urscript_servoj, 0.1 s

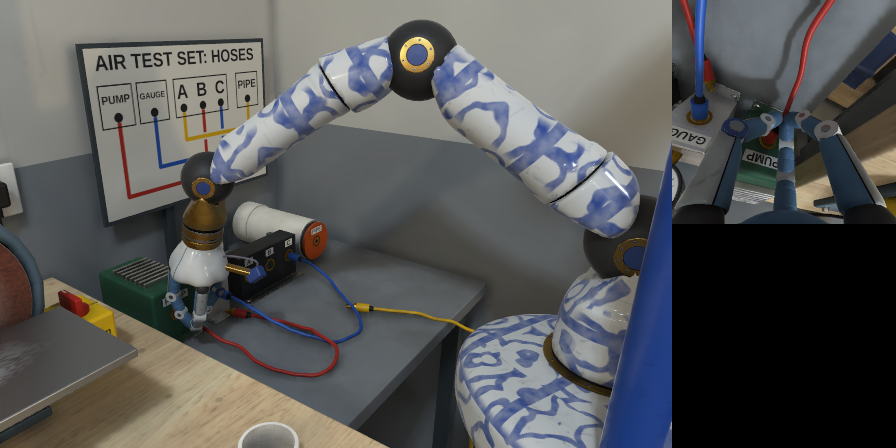R joints -35 49 17 80 -25 43 -50, 496 421 53, 20 11 -97, -37 93 3, 0, tips 0 -11 147, 7 5 147, -2 5 146. Torso joints 522. Base. Camera -265 607 506, 80 -48 -36, -51 -86 1
servoj([-0.6095, 0.8467, 0.2983, 1.3931, -0.4297, 0.7474, -0.8672])
rq_move(255)
set_thumb([0.000, -0.011, 0.147])
set_index([0.007, 0.005, 0.147])
set_middle([-0.002, 0.005, 0.146])
set_torso([0.522])
set_base([0.000, 0.000, 0.0000])

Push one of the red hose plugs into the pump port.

servoj([-0.6099, 0.8500, 0.2977, 1.3880, -0.4308, 0.7466, -0.8680])
rq_move(170)
set_thumb([0.000, 0.021, 0.123])
set_index([-0.030, -0.017, 0.108])
set_middle([0.031, -0.017, 0.108])
